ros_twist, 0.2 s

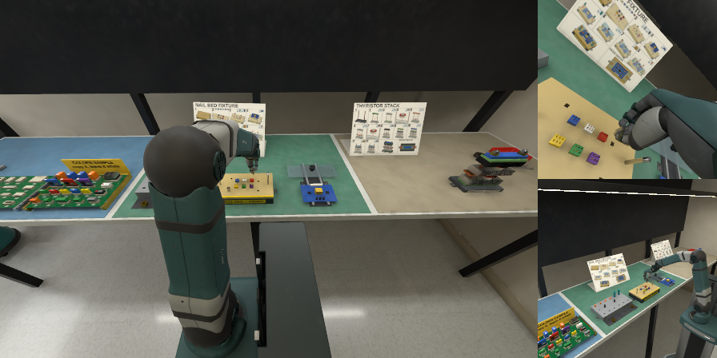R -8 -535 126, 0 0 -100, -16 -99 0, 6, tips 15 36 124, 21 58 125, 4 56 126. Base. Head -92 43. Camera -63 90 648, -2 -73 -68, -100 3 0

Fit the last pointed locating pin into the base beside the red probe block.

twist: {linear: {x: -0.056, y: 0.007, z: -0.108}, angular: {x: 0.00, y: -0.04, z: -0.12}}
gripper: {position: 0.000}
thumb: {thumb_x: 0.000, thumb_y: 0.000, thumb_z: 0.000}
index: {index_x: 0.000, index_y: 0.000, index_z: 0.000}
middle: {middle_x: 0.000, middle_y: 0.000, middle_z: 0.000}
cmd_vel: {linear: {x: 0.000, y: 0.000}, angular: {z: 0.00}}
head: {pan: 0.00, tilt: 0.00}
